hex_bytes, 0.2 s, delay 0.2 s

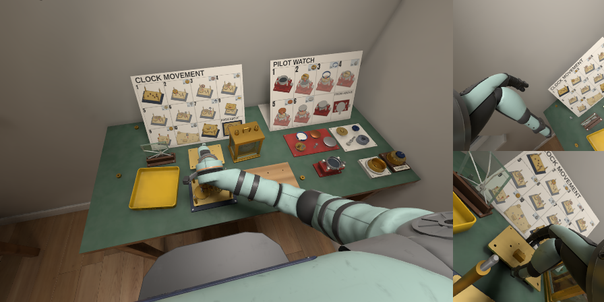R -85 604 392, -6 96 28, -20 -28 94, 59, tips 13 4 105, 17 75 105, 3 76 105. L -299 87 408, 0 100 0, 21 0 -98, 81, tips 13 10 103, 18 -89 104, 3 -90 105. Base. Head -12 53. Camera 652, 0 81 58, 100 0 0

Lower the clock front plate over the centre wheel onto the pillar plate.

7FD7DD85E80080080074C8008287FF8007FE7FF8007ED802800800800800800800000800800800800800800800800800800800800800800
